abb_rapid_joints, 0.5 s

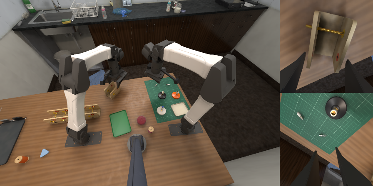R joints 33 3 97 68 102 -21, 336 -180 144, 28 -6 -96, -76 60 -26, 34. L joints 28 33 73 75 91 -8, 390 133 72, 0 1 -100, 59 81 1, 75. Camera -88 -7 634, 57 -6 -82, -10 -100 0
T_ROB_R: MoveAbsJ [33.1,3.4,96.7,67.8,101.7,-21.0], vmax, fine, tool0;
T_ROB_R: g_MoveTo 34.1;
T_ROB_L: MoveAbsJ [28.1,33.1,73.0,74.5,90.5,-8.2], vmax, fine, tool0;
T_ROB_L: g_MoveTo 75.0;

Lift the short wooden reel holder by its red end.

T_ROB_L: MoveAbsJ [28.1,35.8,76.1,69.4,90.5,-8.0], vmax, fine, tool0;
